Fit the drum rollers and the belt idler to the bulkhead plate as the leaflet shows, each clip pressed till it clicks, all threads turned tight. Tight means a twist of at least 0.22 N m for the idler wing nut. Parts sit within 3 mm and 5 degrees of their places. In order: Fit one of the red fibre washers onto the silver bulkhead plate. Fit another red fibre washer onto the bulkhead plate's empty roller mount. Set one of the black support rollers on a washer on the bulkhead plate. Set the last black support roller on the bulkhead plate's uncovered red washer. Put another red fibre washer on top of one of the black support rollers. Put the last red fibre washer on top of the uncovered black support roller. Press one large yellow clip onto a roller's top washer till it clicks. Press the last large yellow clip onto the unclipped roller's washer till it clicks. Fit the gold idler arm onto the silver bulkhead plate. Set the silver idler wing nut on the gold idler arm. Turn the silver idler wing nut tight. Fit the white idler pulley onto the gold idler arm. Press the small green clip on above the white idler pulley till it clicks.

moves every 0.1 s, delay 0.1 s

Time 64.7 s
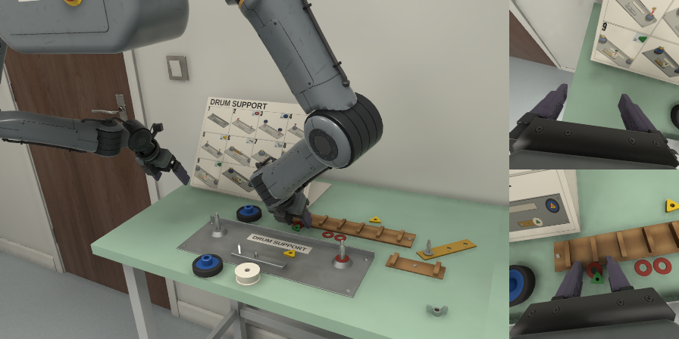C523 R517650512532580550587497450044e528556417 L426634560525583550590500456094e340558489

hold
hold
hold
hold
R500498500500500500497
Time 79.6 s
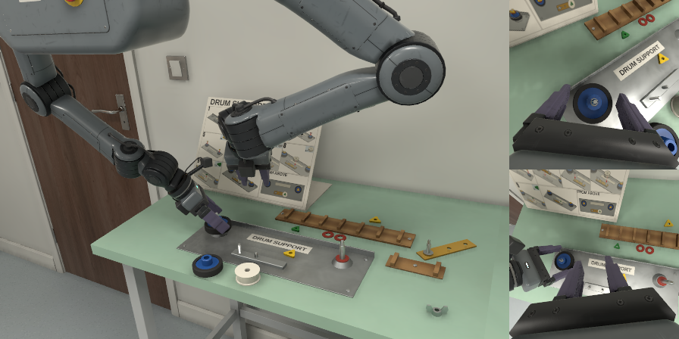C523 R489610491508583555599500485040e555536426 L466642509559579516527500404085e362556530

R465517474500496500540e471528490 L477462510499487501500
R466522474499495500540e471524484 L467467516499484501500
R466525474499495500540 L458475520500483502500
R468529476500496500532 L453484521500484502500
R472532479500496500500 L451490522499484501500
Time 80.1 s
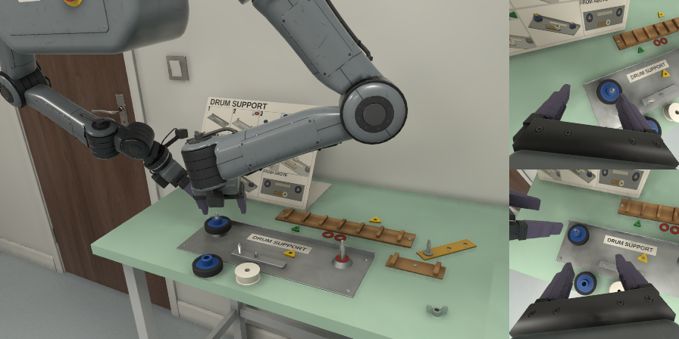C523 R470621477504584555600500493083e540550421 L449625516550581529551499414085e347550532

R477535483499496500500 L451495522499484501500
R482537486499496500500 L454500521500485502500
R488532491499496500500 L463503517500488501500
R494524494499497500500 L473504512500491501500
R498513498 L486503507
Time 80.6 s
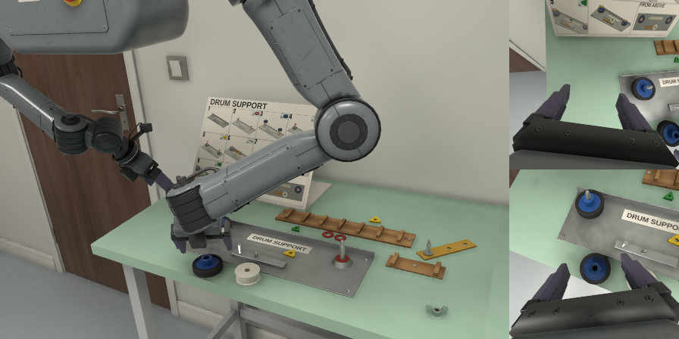C523 R460639469500584554600500500094e530556420 L425624526539583540572500430085e332540531

R500504499 L496501502500498500500
hold
L500500500500500500500
hold
R500501501e502500504
R500508503
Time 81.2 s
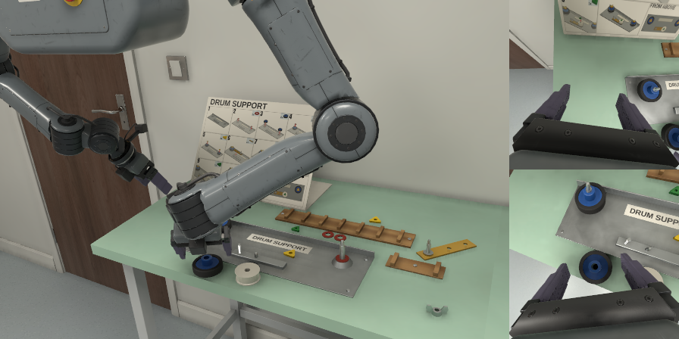C523 R460641469500584554600500501094e530556421 L423625528538583541574500432085e330539530

R499515506
R499517505
R500516502
R500513499
R500509499
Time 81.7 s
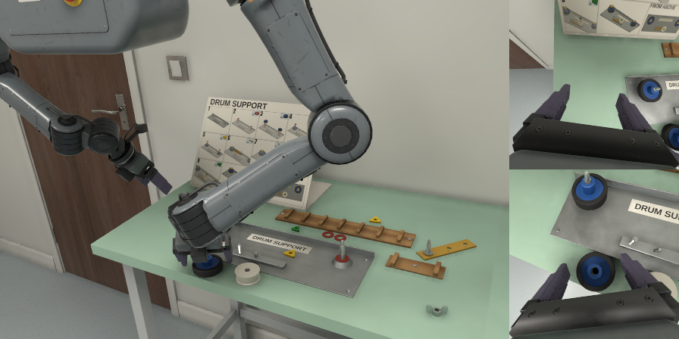C523 R460649471500584554600500501094e528558423 L423625528538583541574500432085e330539530

R500505500
R500502501
hold
hold
R500501501500500500472
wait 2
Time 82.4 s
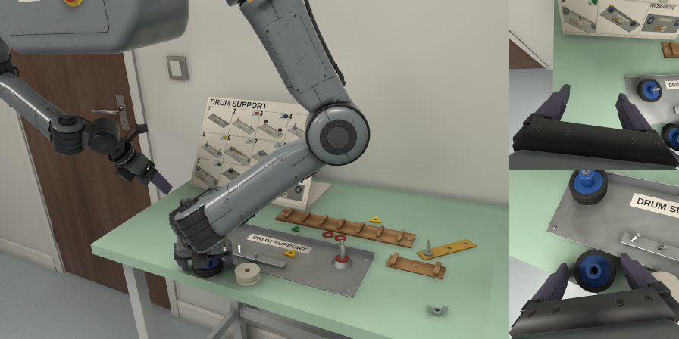C523 R460651471500584554600500501094e527558423 L423625528538583541574500432085e330539530

hold
hold
hold
hold
R500501501500500500494
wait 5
R506487500500504500500
R514474500500508500500
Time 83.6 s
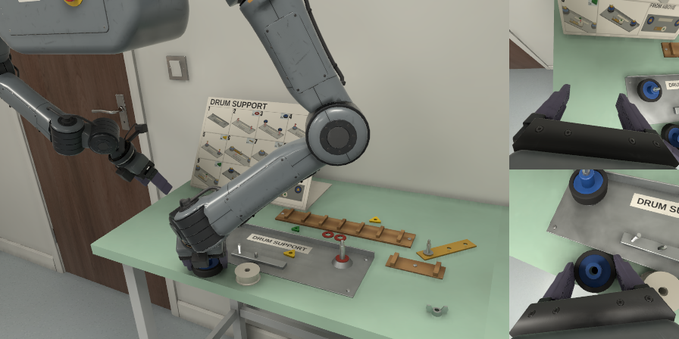C523 R460651471500584554600500501070e527558423 L423625528538583541574500432085e330539530

R529469499500513500500
R542470499501518500500
R549476499501520500500e519485490
R552483499500520499500e520484493
R554488499500520499500e521482492
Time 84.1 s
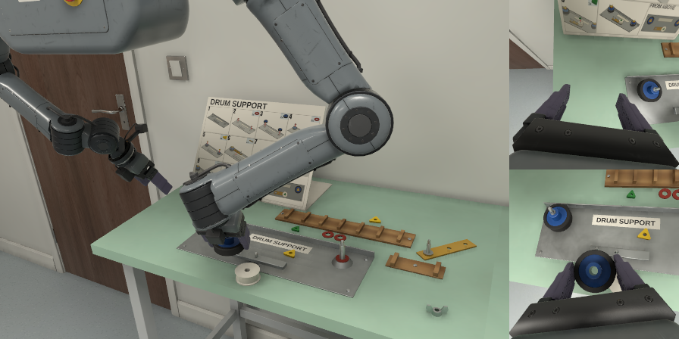C523 R477636470513584552597501474070e536552417 L423625528538583541574500432085e330539530

R555491498500520500500e522481492
R556494497500520500500e522479493
R555496497500519500500
R555497498500519500500
R555499498500520500500
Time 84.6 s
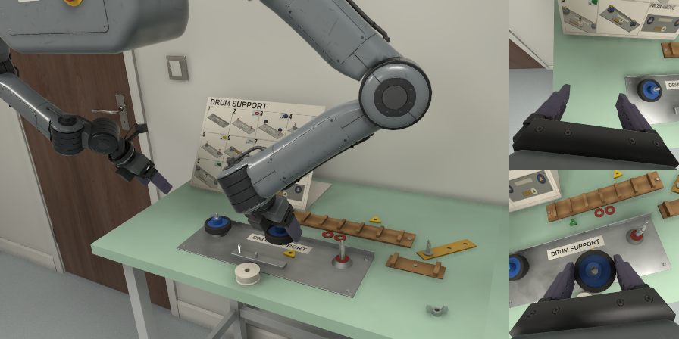C523 R507632469532584543580501440070e548540413 L423625528538583541574500432085e330539530

R553501497500519500500
R551502496500518500500
R542502497500515500500
R531502498500511500500
R516502499
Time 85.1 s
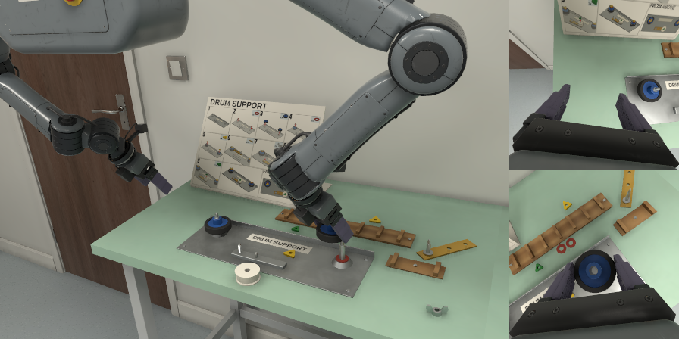C523 R535632467545584530555501417070e557527410 L423625528538583541574500432085e330539530

hold
R499500500500500500500
hold
R500501500
R500506500
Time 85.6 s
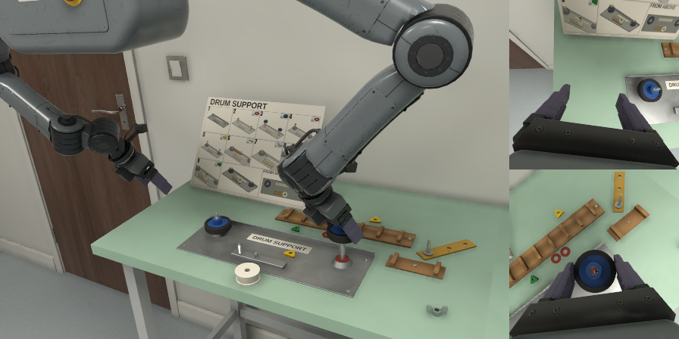C523 R539633467546584528551500414070e558526409 L423625528538583541574500432085e330539530

R499511501
R498513501
R499514500
R500518500
R500522500
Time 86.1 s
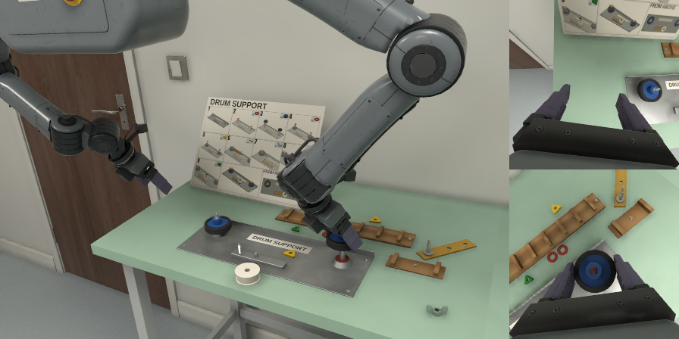C523 R539637467546584528551500414070e556529410 L423625528538583541574500432085e330539530

R500522502 L500500501
R501515502
R501507502
R501502502
hold
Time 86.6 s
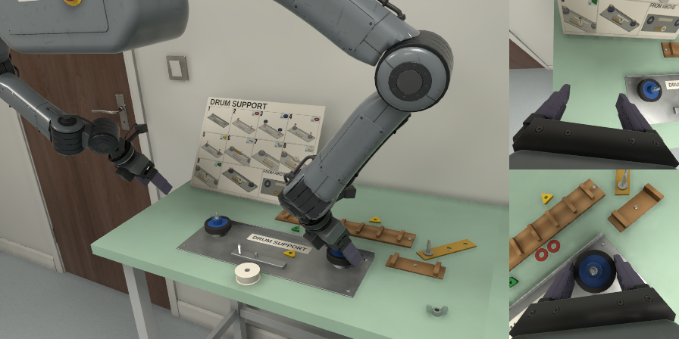C523 R539647467547584528551500414070e553534412 L423625528538583541574500432085e330539530

hold
R500501502500500500515
hold
hold
hold
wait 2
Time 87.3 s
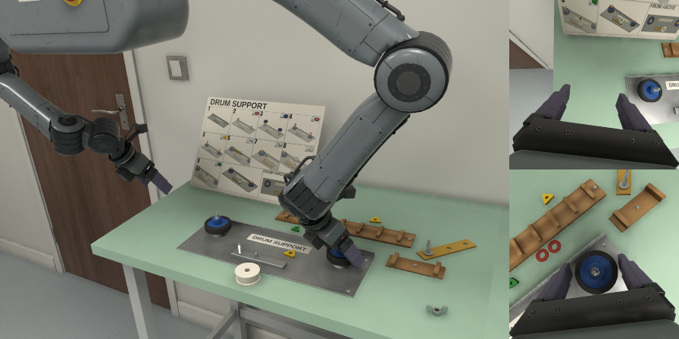C523 R539647468547584528551501414085e553534412 L423625528538583541574500432085e330539530

hold
hold
R500489500
R500477499
R501471499
R500471502500499500460
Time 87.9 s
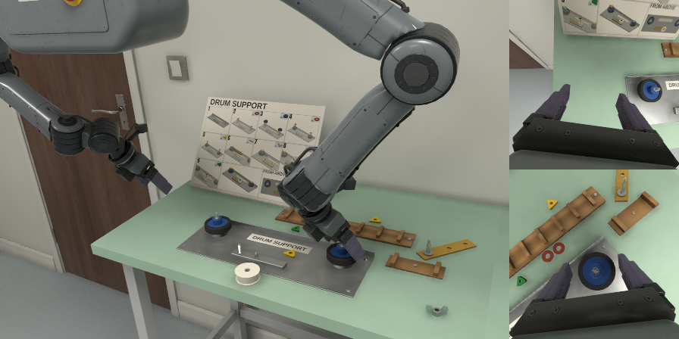C523 R539642467547584528551500414085e555531411 L423625528538583541574500432085e330539530

R498479516500494500460
R497491530500488500460
R495501542500482500460e506499514
R494507547499479501500
R494512547499479501500
